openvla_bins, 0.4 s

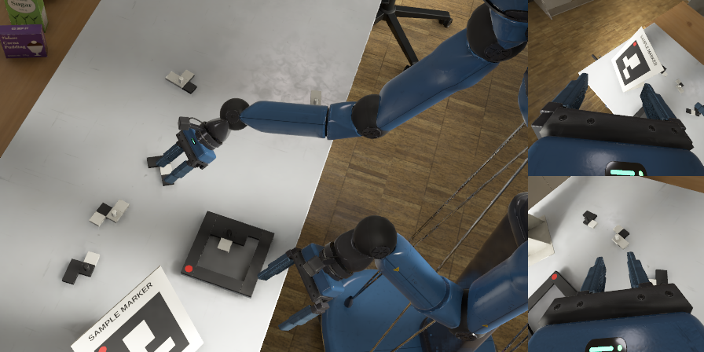R -235 -13 1787, -76 59 28, -45 -78 43, 40. L 24 228 1361, -76 54 35, -37 -81 46, 94. Base. Camera 1662, 8 -52 -85

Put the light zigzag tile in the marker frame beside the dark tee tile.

128 128 128 128 128 128 108 128 128 128 129 128 128 255 152 55 158
